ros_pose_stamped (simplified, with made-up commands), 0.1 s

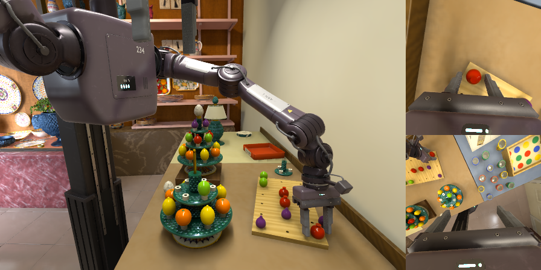R 394 -206 1352, 0 0 -100, 0 -100 0, 110. L 651 81 893, 11 -18 -98, -86 -52 0, 53. Base. Camera 562 -474 1290, -39 89 -25, 92 40 -2
right_pose: {position: {x: 0.3941, y: -0.2060, z: 1.3517}, orientation: {x: -1.000, y: 0.000, z: 0.001, w: 0.001}}
right_gripper: {position: 0.1100}
left_pose: {position: {x: 0.6510, y: 0.0812, z: 0.8929}, orientation: {x: 0.866, y: -0.489, z: 0.091, w: 0.052}}
left_gripper: {position: 0.0531}
base: {forward: 0.0000, left: 0.0000, turn_left: 0.000}

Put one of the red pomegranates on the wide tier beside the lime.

right_pose: {position: {x: 0.3936, y: -0.2060, z: 1.3518}, orientation: {x: -1.000, y: 0.000, z: 0.001, w: 0.000}}
left_pose: {position: {x: 0.6516, y: 0.0811, z: 0.8901}, orientation: {x: 0.866, y: -0.488, z: 0.092, w: 0.051}}
base: {forward: -0.0001, left: -0.0001, turn_left: 0.000}
